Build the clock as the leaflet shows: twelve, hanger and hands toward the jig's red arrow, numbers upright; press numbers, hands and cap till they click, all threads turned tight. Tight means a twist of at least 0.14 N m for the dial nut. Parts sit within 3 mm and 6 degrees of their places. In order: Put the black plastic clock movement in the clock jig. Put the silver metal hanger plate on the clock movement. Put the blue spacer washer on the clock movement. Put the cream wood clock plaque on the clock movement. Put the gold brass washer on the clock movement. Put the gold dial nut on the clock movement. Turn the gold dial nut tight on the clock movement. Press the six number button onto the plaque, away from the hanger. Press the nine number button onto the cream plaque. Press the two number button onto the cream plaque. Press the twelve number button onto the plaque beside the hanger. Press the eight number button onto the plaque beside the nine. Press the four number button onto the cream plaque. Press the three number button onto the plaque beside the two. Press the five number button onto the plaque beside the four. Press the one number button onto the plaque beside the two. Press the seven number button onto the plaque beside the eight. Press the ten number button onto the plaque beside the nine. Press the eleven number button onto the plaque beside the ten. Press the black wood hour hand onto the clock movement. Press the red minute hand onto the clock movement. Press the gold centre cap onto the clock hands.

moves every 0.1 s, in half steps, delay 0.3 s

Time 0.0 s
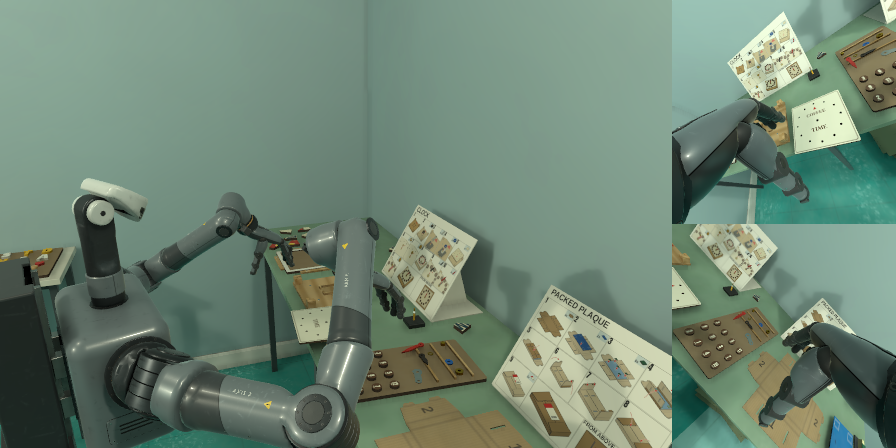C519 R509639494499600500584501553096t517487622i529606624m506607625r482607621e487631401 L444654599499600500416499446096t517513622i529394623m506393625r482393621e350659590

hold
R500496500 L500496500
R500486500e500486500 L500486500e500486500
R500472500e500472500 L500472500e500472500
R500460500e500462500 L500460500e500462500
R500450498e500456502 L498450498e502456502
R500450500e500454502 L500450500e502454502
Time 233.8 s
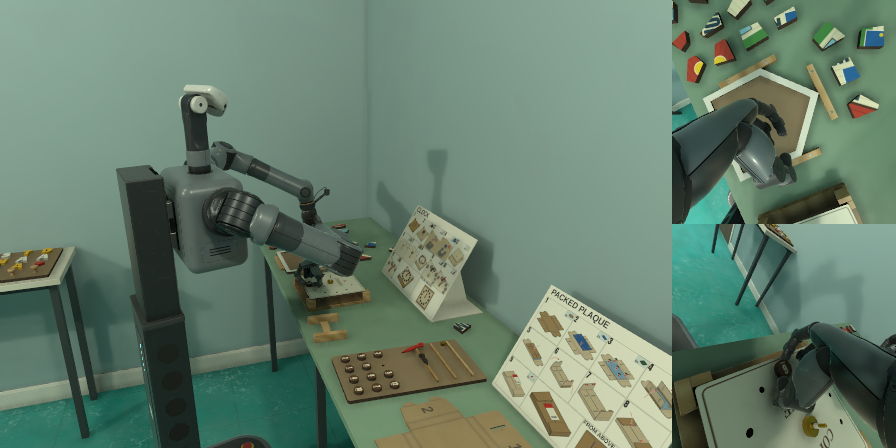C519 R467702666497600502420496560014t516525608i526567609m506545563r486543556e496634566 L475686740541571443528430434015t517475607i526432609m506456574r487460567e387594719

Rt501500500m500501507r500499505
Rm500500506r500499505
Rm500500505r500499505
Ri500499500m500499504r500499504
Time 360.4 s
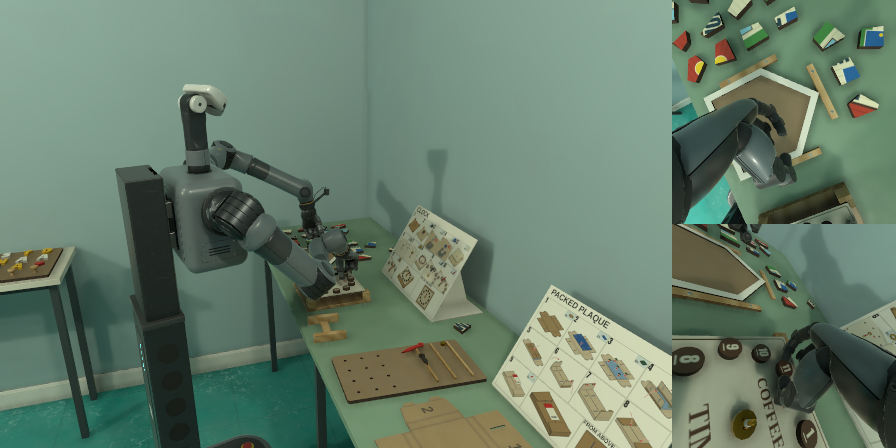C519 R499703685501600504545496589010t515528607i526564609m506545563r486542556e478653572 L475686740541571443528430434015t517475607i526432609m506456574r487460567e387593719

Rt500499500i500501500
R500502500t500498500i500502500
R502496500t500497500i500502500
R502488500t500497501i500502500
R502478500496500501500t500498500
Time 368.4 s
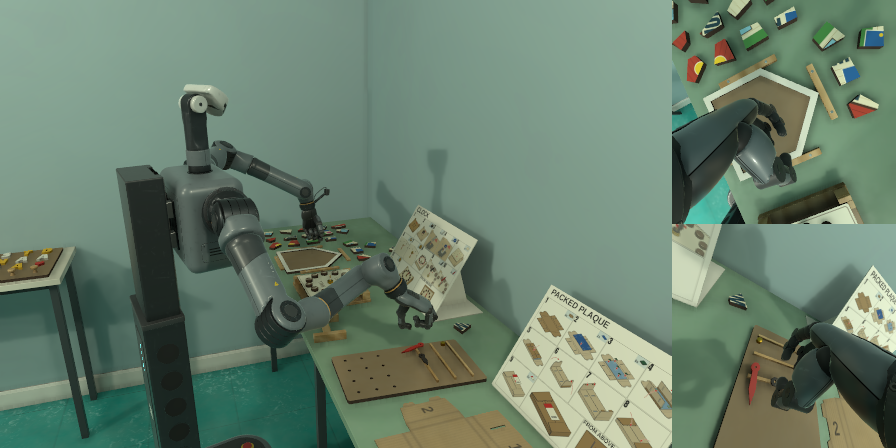C519 R549693560500600500599500489014t517525608i526567608m506544575r487541566e460645498 L475686740541571443528430434015t517475607i526432609m506456574r487460567e387593719

R500542500
R498522500
hold
hold
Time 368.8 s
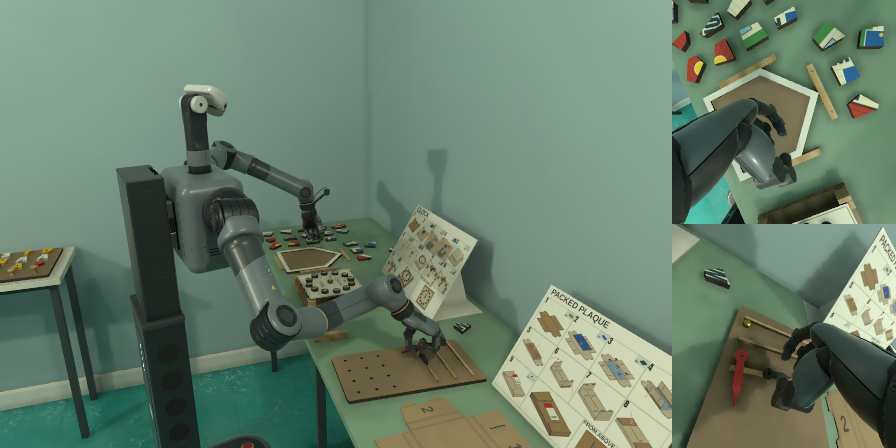C519 R551705557500600500599500486014t517525608i526567608m506544575r487541566e458648500 L475686740541571443528430434015t517475607i526432609m506456574r487460567e387593719

hold
hold
R500508500t500503500i500498501
R502514500t500502499i500499500
R502516500t501505499i500496499m500500498r500500498
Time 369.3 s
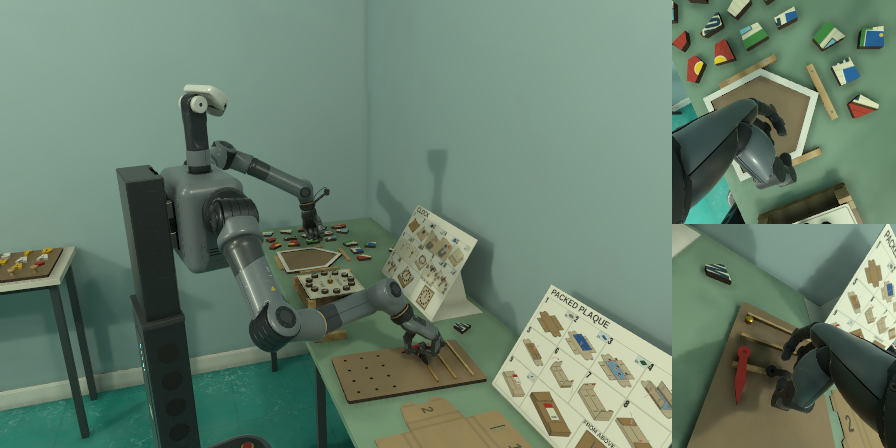C519 R551706557500600500599500486014t517525608i526567608m506544575r487541566e458648500 L475686740541571443528430434015t517475607i526432609m506456574r487460567e387593719

R502516500t500500499i500499500m500501500r500499500
R500514500t500503499i500496499m500500499r500500499
R500510500t499499501i500500501m500500501r500500501
Rt500501500i500498499
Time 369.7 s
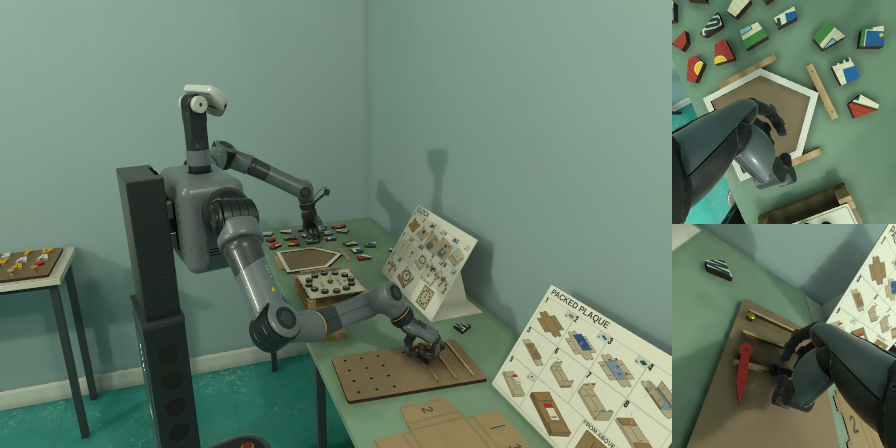C519 R551709556500600500599500486009t518528607i526564608m506544574r487540565e458649501 L475686740541571443528430434015t517475607i526432609m506456574r487460567e387593719

Rt500499501i500502501r500500501
hold
hold
hold
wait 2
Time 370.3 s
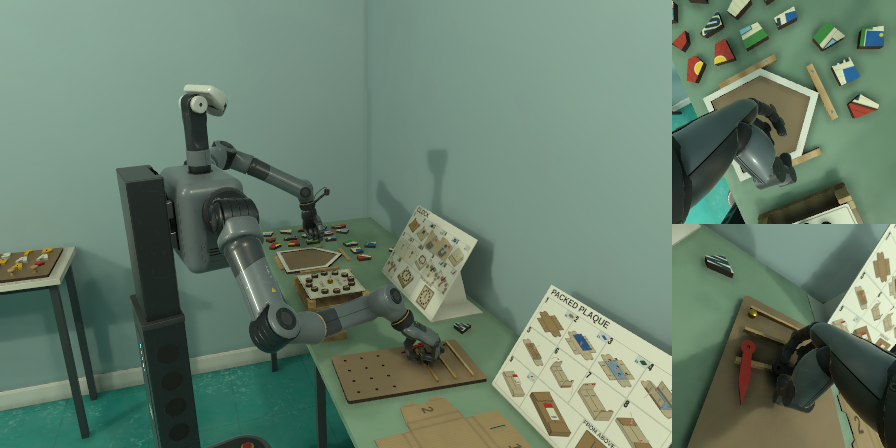C519 R551710556500600500599500486010t517528608i526565609m506544575r487540566e457650501 L475686740541571443528430434015t517475607i526432609m506456574r487460567e387593719

hold
Rt500505500i500495500
hold
Ri500495500
Ri500495500
Ri500495500
Rt500501500i500495500
Rt500499499i500499499
